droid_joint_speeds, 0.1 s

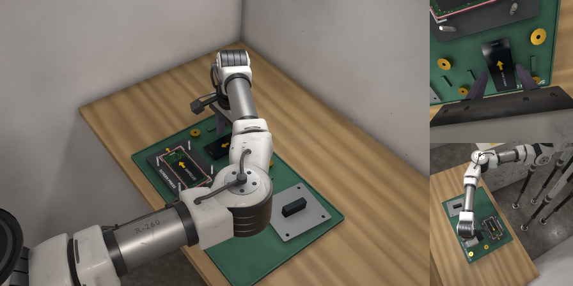R joints 7 92 -93 79 -87 87 -120, 747 322 35, 0 0 -100, -20 98 0, 62. Torso joints 631. Base. Camera 399 -345 819, 29 62 -73, 91 -41 1

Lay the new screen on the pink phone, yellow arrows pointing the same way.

[-0.02, -0.04, -0.03, -0.01, -0.03, -0.04, 0.01, 0.43, 0.000, 0.000, 0.000, 0.00]
